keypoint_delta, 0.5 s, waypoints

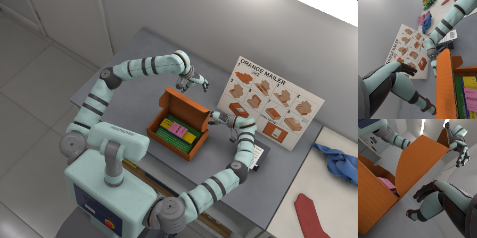R 144 1399 774, -64 73 24, -65 -68 33, 30, tips 13 18 104, 18 61 105, 3 61 105. L 82 1203 808, -14 99 -2, -98 -14 -16, 81, tips 12 10 103, 18 -90 104, 3 -90 106. Base. Camera 2300, 1 87 48, 100 -1 0

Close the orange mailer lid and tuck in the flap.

R445541529500501499494494499t500500500i500501500m500500500 L494511492t500500500i500500500m500500500 B500500500
